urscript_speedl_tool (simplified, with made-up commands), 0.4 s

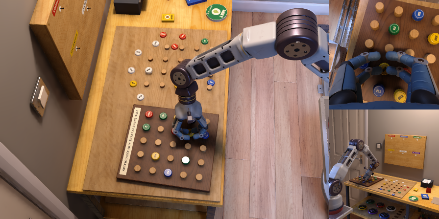R 13 1320 611, 5 87 -49, -99 0 -10, 9, tips 18 -14 131, 18 11 131, -18 12 129, -18 -12 130. Base. Camera 1370, -5 88 48, 100 6 0

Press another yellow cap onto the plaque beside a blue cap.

speedl(in_tool([-0.018, 0.001, 0.034, 0.00, 0.00, 0.00]), a=5)
rq_move(255)
set_thumb([0.000, 0.012, 0.000])
set_index([0.000, -0.011, 0.000])
set_middle([0.000, -0.003, 0.001])
set_ring([0.000, -0.001, 0.001])
set_base([0.000, 0.000, 0.003])
